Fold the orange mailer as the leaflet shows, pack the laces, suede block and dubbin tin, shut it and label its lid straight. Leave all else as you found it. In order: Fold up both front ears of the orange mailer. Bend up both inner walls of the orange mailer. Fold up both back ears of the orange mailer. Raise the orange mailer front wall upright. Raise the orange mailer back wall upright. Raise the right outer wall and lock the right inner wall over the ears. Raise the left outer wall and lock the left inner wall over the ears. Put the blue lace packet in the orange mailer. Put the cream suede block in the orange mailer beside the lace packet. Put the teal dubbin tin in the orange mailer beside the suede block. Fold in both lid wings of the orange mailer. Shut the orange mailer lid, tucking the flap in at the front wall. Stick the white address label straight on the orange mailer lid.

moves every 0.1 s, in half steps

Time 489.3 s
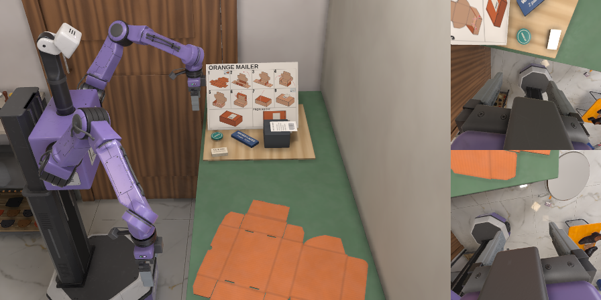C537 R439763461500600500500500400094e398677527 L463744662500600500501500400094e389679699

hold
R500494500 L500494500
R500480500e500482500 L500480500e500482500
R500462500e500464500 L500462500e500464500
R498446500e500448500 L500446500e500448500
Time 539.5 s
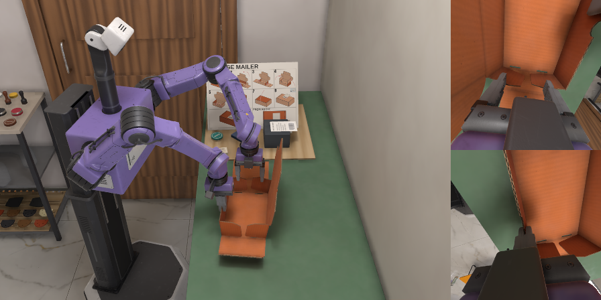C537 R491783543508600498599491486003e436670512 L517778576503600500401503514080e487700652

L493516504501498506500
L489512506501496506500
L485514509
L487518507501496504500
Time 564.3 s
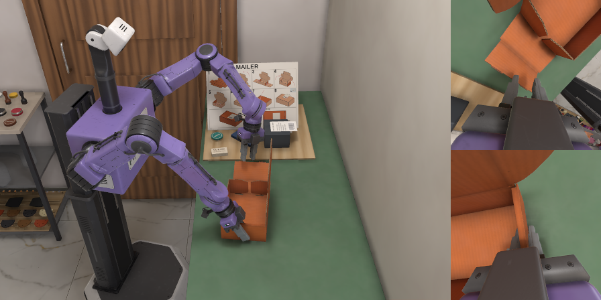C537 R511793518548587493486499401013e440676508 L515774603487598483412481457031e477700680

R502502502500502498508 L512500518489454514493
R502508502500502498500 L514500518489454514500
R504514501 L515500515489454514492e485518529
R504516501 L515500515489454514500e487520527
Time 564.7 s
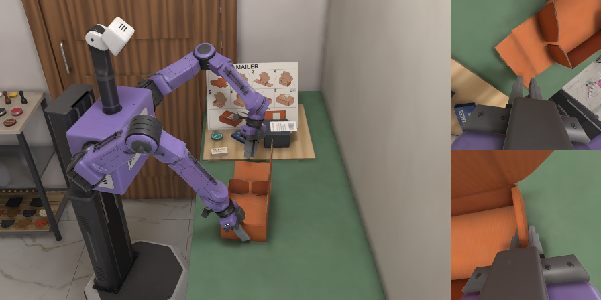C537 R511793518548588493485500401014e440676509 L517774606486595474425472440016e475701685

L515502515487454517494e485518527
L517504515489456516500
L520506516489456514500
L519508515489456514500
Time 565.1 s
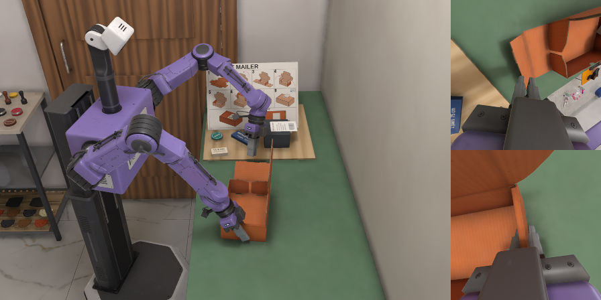C537 R511793518548588493485500401014e440676509 L520774609486592463449461424009e473704689

L520514516489454514491
L518526521489454514500
L519536525489456514500
L519542525490462512500
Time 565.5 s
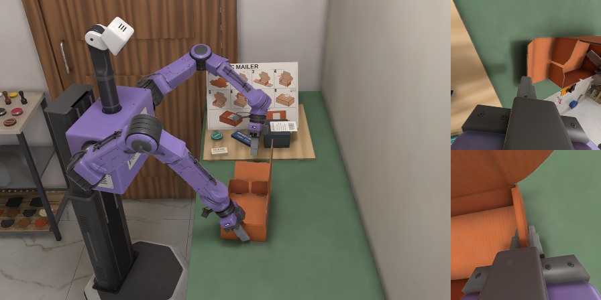C537 R511793518548588493485500401014e440676509 L522777612489588453473452416000e470706693

L516540521494470509500
L511528512497480507500
hold
L504506501
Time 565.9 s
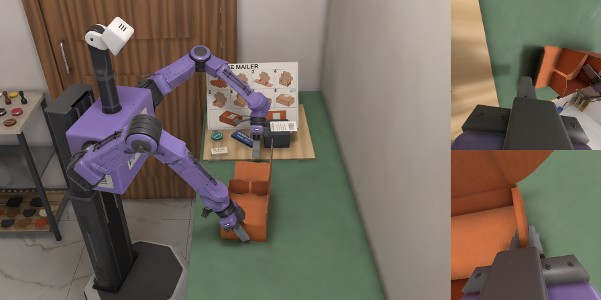C537 R511793518548588493485500401014e440676509 L524782615492586449487449415000e469709695

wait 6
L502500498
hold
hold
hold
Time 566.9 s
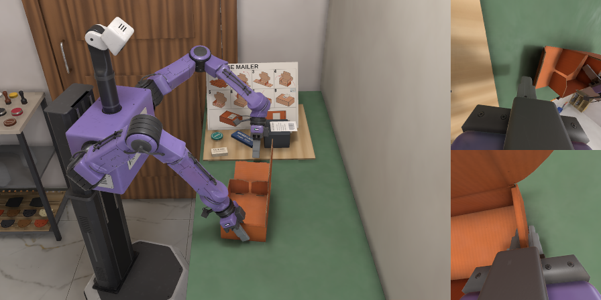C537 R511793518548588493485500401014e440676509 L524782615492586449488449415000e469709695

L497534476484500501500
L493564453470498504500
L489568425464498505500e525552483
L488548411468498504500e526546478
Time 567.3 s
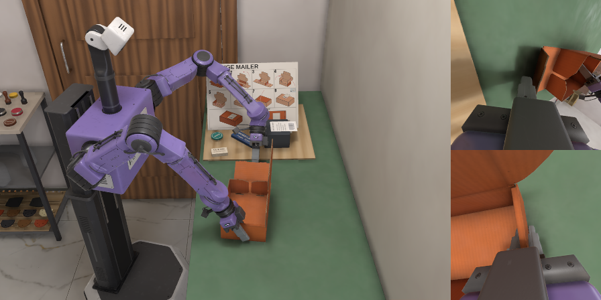C537 R511793518548588493485500401014e440676509 L523790607491577437489437423000e471713694

L490514418472498503500e521534482
L494488438474498503520
L496476458474500503500
L498474468474500503540
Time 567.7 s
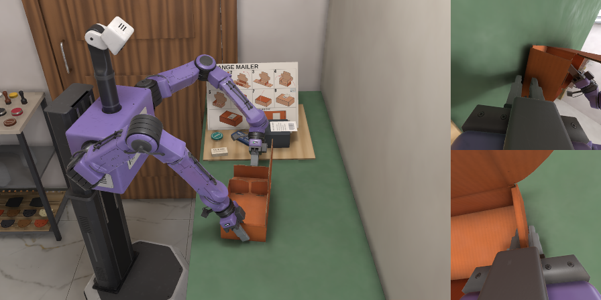C537 R511793518548588493485500401014e440676509 L521789598490569428491427432020e473718692

L498478470476500503530
L498482472480500504522
L498488470484500503500
L498492468490500502504
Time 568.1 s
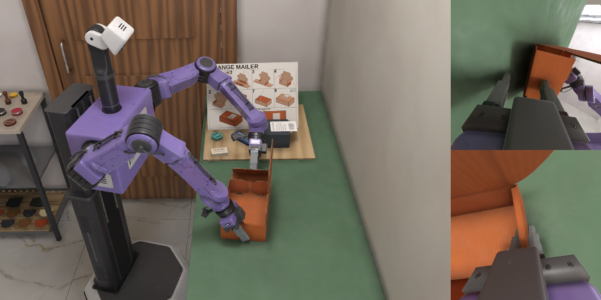C537 R511793518548588493485500401014e440676509 L521786594489559420492419441064e473720692

L498492458
L496488450502500500500
L495478442512500498500
L494472438522500498500
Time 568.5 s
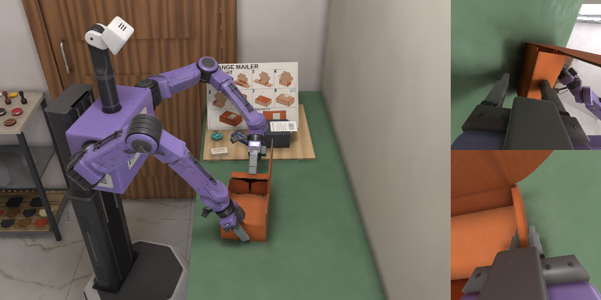C537 R511793518548588492485500401014e440676509 L519783585489560421492420441068e475719689

L493470436530500496500
L494476438536500495500
L495484444538500495500
L498492451542500494496e526424413
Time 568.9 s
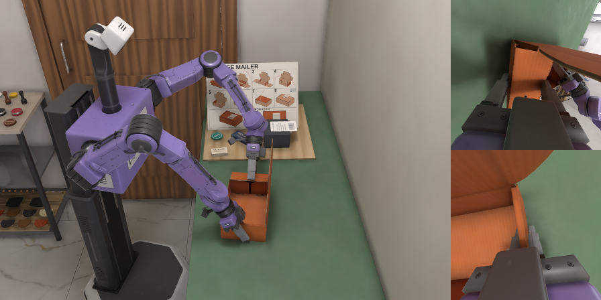C537 R511793518548588492485500401014e440676509 L518779576490574434489433426068e481707678

L500498459544500495500
L499502465548500495494
L501508473547500493500
L500514482549498492494
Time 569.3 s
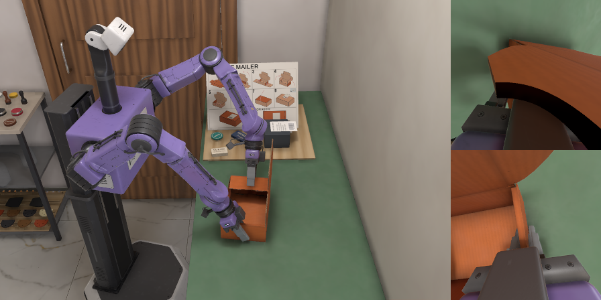C537 R511793518548588492485500401014e440676509 L517779571493588453488452413059e483695662

L502522489547498493500
L503526495547498493495
L504530499544498487500
L504534501538498478494e482468412
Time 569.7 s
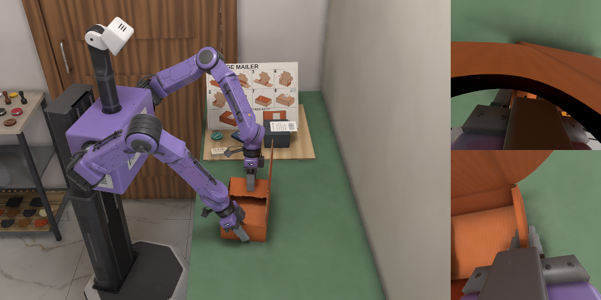C537 R511793518548588492485500401014e440676509 L517783571499598481487481403044e482687645

L505536505531496469500
L503536505522496465497
L503526505513498471500
hold
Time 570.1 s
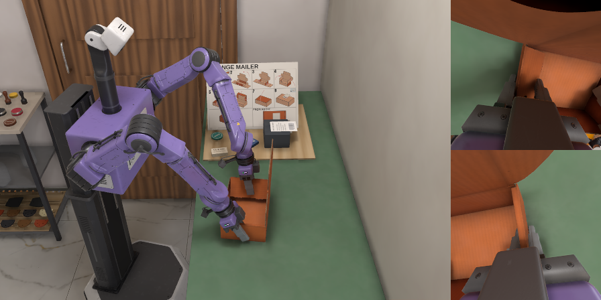C537 R511793518547588492485500401014e440676509 L517787571517598493486496401041e478681633

hold
hold
hold
hold
L504508501502500489496
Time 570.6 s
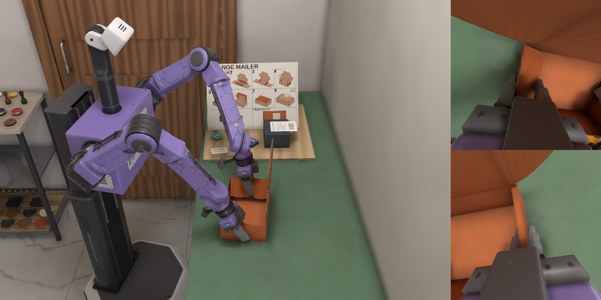C537 R511793518547588492485500401014e440676509 L517787572519598493486496401041e477680632

L507514505504500477490
L507516507504500467500
L507518505503500465495e438466414
L508518509503500463500e430474404
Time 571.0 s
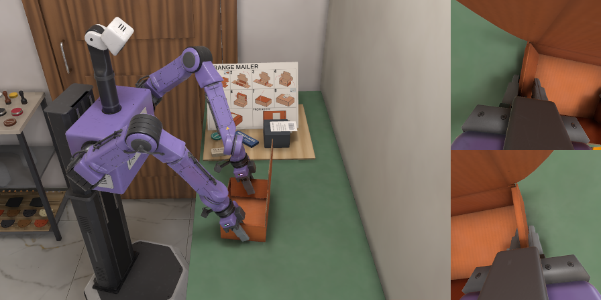C537 R511793518547588492485500401014e440676509 L518788573534594495486500401029e470675623

L508518509503500465494e429486400
L508518511507500476500e451496426
L506518511511500486494e479508457
L506518511513500493496e501512484
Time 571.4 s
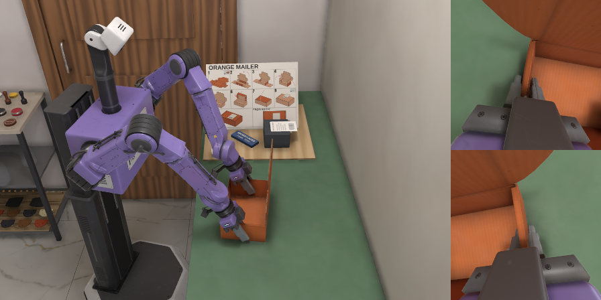C537 R511793518547588492485500401014e440676509 L519790574547588496486503401021e461673611

L504520507512498498500e511516494
L503522505e516516497
L503524504e518516500
L505526503504500499500e519518502
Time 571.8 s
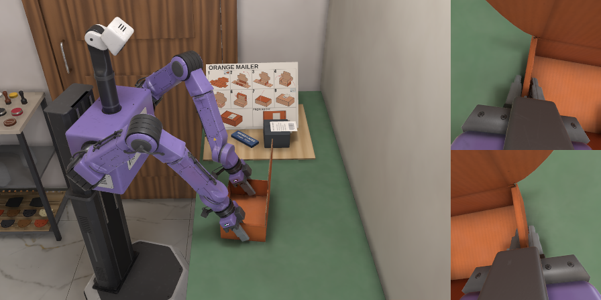C537 R511793518547588493485500401014e440676509 L519792575549587501486509401021e464675611

L505530503e518520500
L504532501e516522497
L504534501e515522493
L504534501e513522491
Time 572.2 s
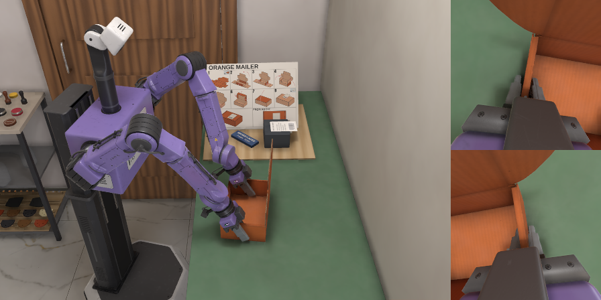C537 R511793518548588492485499401014e441676510 L519793575548588502487510401022e467677614

L506534499e512522489
L506534499503500495500e510522488
Le509522486
L507532496
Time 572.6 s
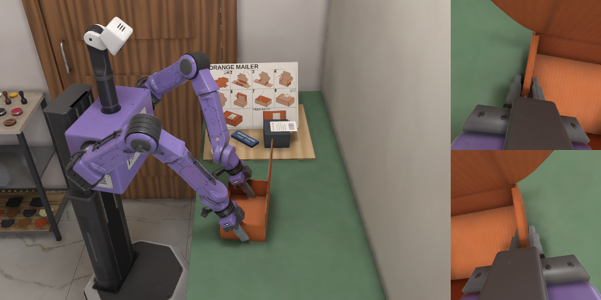C537 R510793518547588492485499401014e440676509 L519794575546589503486510401022e470678617

L507532496500500492503
hold
L507530495502500491505
L507530495502500491500
